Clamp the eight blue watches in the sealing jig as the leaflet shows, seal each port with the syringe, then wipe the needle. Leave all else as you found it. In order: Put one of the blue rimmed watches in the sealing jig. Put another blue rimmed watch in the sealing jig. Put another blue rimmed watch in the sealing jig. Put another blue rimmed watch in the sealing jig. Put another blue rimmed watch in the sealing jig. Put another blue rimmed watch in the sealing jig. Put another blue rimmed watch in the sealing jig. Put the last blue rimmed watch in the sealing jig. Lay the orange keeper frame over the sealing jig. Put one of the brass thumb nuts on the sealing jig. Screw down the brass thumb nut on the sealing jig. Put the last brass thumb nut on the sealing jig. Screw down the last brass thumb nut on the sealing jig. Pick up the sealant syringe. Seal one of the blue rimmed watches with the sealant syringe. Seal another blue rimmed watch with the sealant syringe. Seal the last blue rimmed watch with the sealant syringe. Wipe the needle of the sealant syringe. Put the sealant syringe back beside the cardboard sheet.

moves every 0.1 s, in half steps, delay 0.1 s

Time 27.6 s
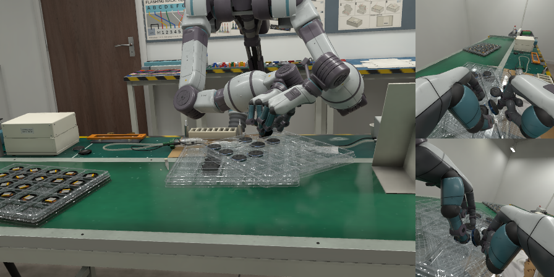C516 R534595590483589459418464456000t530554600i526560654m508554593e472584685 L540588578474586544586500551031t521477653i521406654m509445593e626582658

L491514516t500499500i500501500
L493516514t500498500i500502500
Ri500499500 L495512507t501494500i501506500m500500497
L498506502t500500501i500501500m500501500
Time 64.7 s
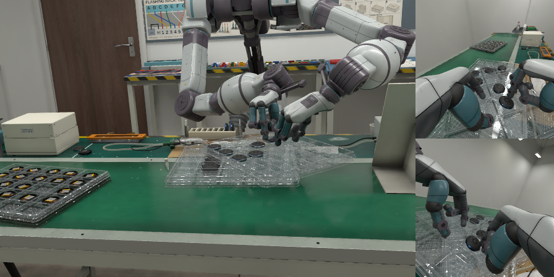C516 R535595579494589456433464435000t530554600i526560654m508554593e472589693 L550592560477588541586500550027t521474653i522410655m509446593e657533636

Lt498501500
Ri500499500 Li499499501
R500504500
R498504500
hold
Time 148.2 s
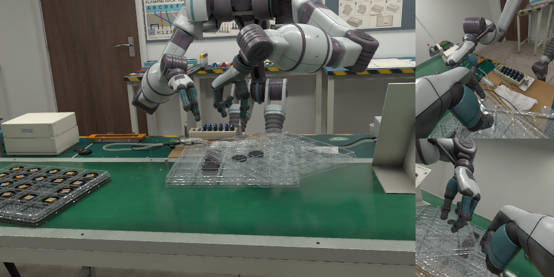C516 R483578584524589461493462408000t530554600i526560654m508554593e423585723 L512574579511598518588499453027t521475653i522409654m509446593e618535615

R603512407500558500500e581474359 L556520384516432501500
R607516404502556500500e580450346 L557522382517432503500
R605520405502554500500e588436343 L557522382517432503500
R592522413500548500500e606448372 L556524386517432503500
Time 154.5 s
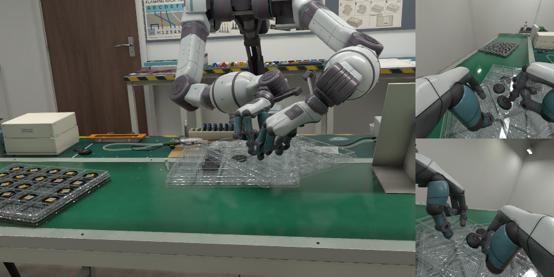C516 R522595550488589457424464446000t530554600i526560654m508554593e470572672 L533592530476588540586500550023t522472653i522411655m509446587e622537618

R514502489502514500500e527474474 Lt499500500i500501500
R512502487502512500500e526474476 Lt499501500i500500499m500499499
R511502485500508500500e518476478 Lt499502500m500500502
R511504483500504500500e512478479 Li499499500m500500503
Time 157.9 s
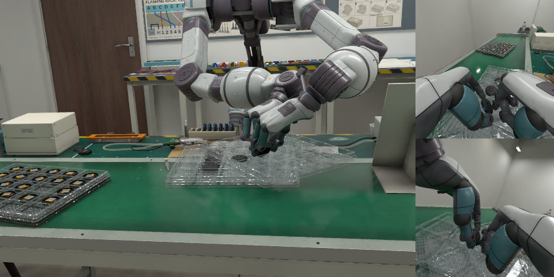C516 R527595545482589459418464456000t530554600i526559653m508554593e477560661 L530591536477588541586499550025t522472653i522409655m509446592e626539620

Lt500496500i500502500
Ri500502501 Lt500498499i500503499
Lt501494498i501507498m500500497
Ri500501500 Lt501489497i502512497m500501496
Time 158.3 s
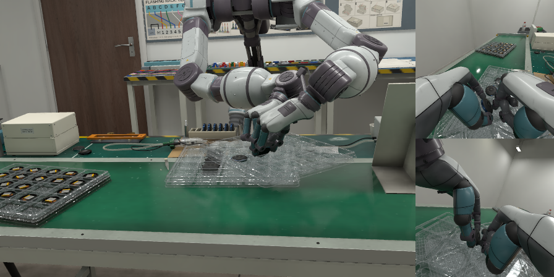C516 R527595545482589459418464456000t530554600i526560654m508554593e477560661 L530591536477588541586499550022t522471653i522411655m509446592e626539620

hold
Lm500500496
Lm500500496
Lm500500496
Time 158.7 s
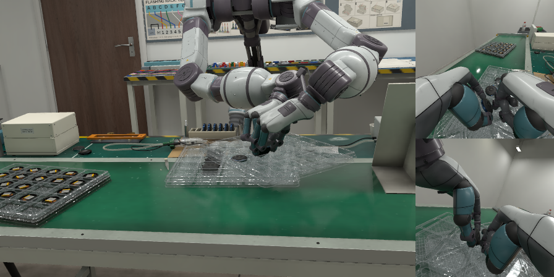C516 R527595545483589459418464456000t530554600i526560654m508554593e477560661 L530591536477588541586499550021t522470653i523413654m509446587e626539620

Lm500500496
hold
Lm500500496
R498498502e493494497
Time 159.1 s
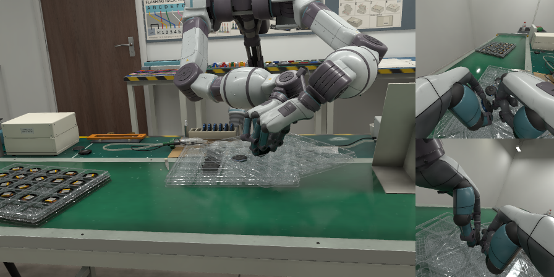C516 R527595545482589459418464456000t530554600i526559654m508554593e477560661 L530591536477588541586499550021t522470653i523413654m509446583e626539620

R495494507e482488493
R491480514e469480488 L500498500m500499498
R486466521e454470483 L500496500
R477444529500494500500e428452480 L502486498
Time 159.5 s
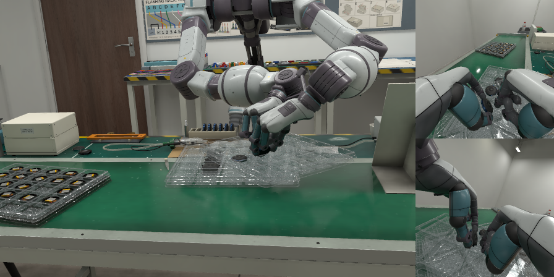C516 R526593547482589459418463456000t530554600i526559653m508554593e473558659 L530591536477588541586499550021t522470653i523413654m509445579e626539620

R469432537502486500500e409460494 L503478495
R445440550502470502500e381506537 L505462493
R428460564502452502500e363556586 L505454493500502500500
R411472572500440502500e348574623 L495448505496512501500
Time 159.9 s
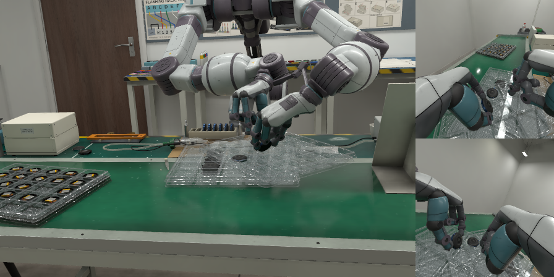C516 R518581555488589457426463444000t530554600i526559653m508554593e455552660 L531586535477588541586499550021t522470653i523413654m509445579e626537619

R405476573496436503500e350564643 L483456528492524502500
R401484574496432503500e355552657 L473466546490536502500
R399488576496428503500e361534668 L463476569486550501500
R398492580496426503500e366512673 L451486590484562501500
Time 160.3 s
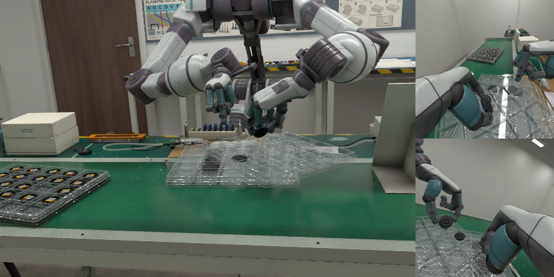C516 R500577570507589455460462417000t530554600i526559653m508554593e425565687 L528577541483590539595503533021t522470653i523413654m509445579e626534618

R400498580496430501500e380490662 L447492599482564502500
R406506577498434500500e395470642 L449496596484562501500
R414510569498440500500e406454618 L455496589484558499500
R428508556498450498500e420440588 L462496573488550500500
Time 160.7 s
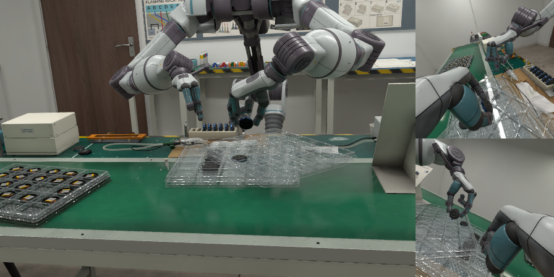C516 R481577587524589462504460408000t530554600i526559653m508554593e401564718 L518576561498595530599505488021t522470653i523413654m509445579e623535617

R440510547498460498500 L469498559490542500500
R449512541500464498500 L472498553492536500500
R449514541500466500500 L472498553492534500500
R447510540500466500500e449420529 L473496555492534502500e482498491
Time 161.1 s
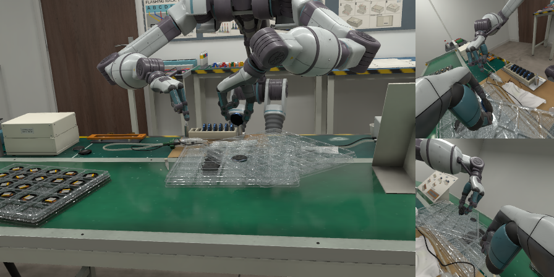C516 R470580597534589469529459414000t530554600i526559653m508554593e386550733 L512575573506598521591503460021t522470653i523413654m509445579e619535616

R447512540502468500500e470454531 L473498555492534502500e482498493
R449510539502468500500e486484530 L473498555493534504500e480502494
R451510539500468500500e500508529 L473500555495534503500
R452510536500468500500e507524525 L472502561493536504500
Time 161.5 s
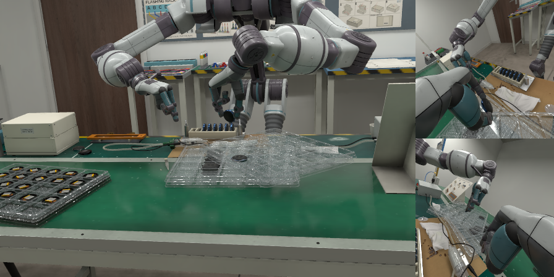C516 R460582606539589478548460422000t530554600i526559653m508554593e378539739 L507575584508599513579502438021t522470653i523413654m509445579e615535615

R456510534500470500500 L462504581492546510500
R463510530500474500500 L450510604493558514500
R477506517500484500500 L444512616495564515500
R491502506 L444514616495564515500
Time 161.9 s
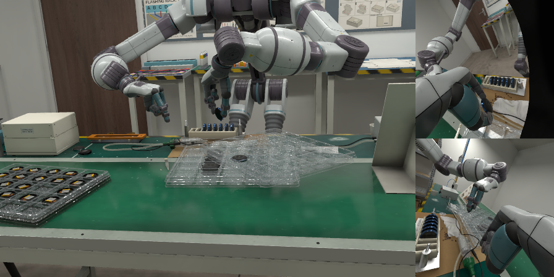C516 R452584613542589485562459433000t530554600i526559653m508554593e379543744 L498576602503600504552502415021t522470653i523413654m509445579e609539614

L446514613495564517500e441520502
L448514613495562517500
L449514609495560515500
L453520598497554513500
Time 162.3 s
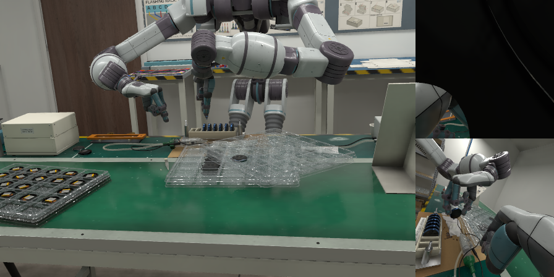C516 R452584613543589485563459434000t530554600i526559653m508554593e380543744 L487579625492600501509502400021t522470653i523413654m509445579e597543615

L466526570498538511500
L480532541499522506500
L493530518500510502500
L499520504
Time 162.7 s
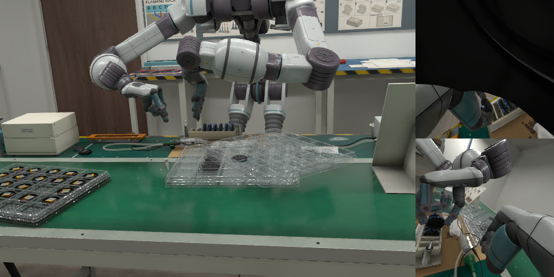C516 R451584613543589486563459434000t530554600i526559653m508554593e380543744 L480584638486599502484499401021t522470653i523413654m509445579e587548617

L500510500
hold
L500500500
hold
hold
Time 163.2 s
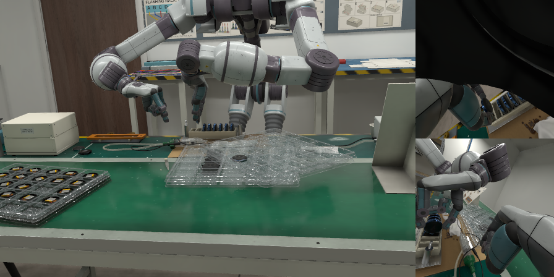C516 R451584613543589486563459434000t530554600i526559653m508554593e380543744 L480586639486599502483500401021t522470653i523413654m509445579e587550618

hold
hold
R500500502
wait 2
L500502500
L500506498502500500500
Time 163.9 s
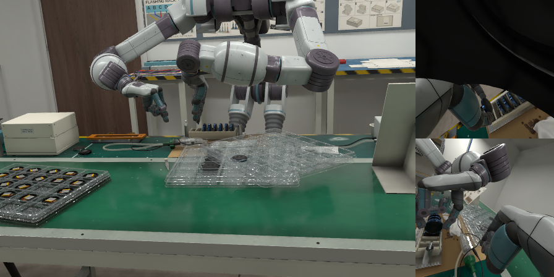C516 R452584613543589485563459434000t530554600i526559653m508554593e380543744 L480586639486599502483500401021t522470653i523413654m509445579e587550618

L500514498504498499500
L502524498506498499500
L502530498505498497500
L500530498
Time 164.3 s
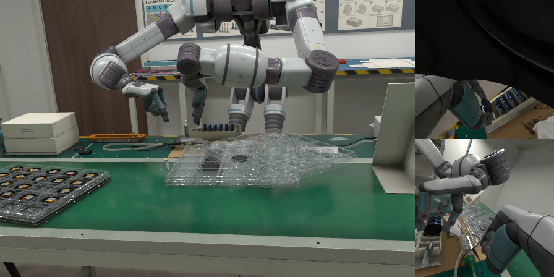C516 R452584613542589486563459434000t530554600i526559653m508554593e380543744 L480589638487599505484502401021t522470653i523413654m509445579e587551619

L500528500e500504502
L500522500
L500512500
L500504500
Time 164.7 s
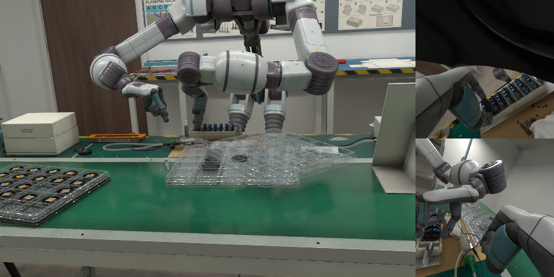C516 R452584613543589486563459434000t530554600i526559653m508554593e380543744 L480595638488599506485504401021t522470653i523413654m509445579e587553619

hold
hold
L500502500
L500504500
L500506500
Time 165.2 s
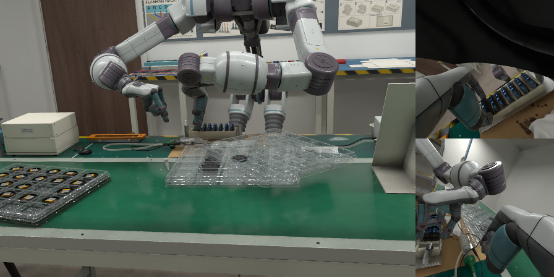C516 R452584613543589486563459434000t530554600i526559653m508554593e380543744 L480596638488599506485504401021t522470653i523413654m509445579e587553620

L500508500
L500508500
L500508500t502489498i501510498m500499500
hold
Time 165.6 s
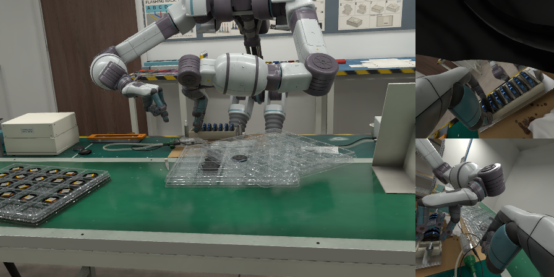C516 R452584613543589486563459434000t530554600i526559653m508554593e380543744 L480597638488599506485504401021t522470653i523413654m509445579e587553620

L500500500
hold
hold
hold
hold
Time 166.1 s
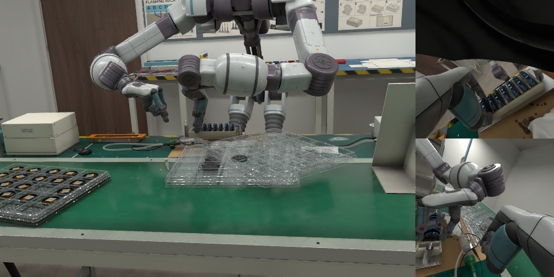C516 R452584613543589486563459434000t530554600i526559653m508554593e380543744 L480597638488599506485504401021t522470653i522413654m509444579e587553620

hold
Lt501490498
Lt501495499i501505499
Lt500501500i500499500
hold
Lt500501500
Lt500501500i500499500
Lt500502500
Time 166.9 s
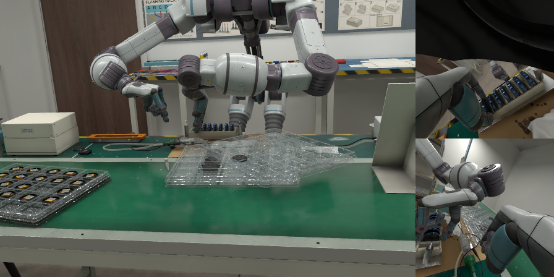C516 R452584613543589486563459434000t530554600i526559653m508554593e380543744 L480597638488599506485504401024t522472653i522411654m509444579e587553620

Lt500502500i499498500
Lt501503500
Li500499500
Lt500501500
Lt499501500m500501504
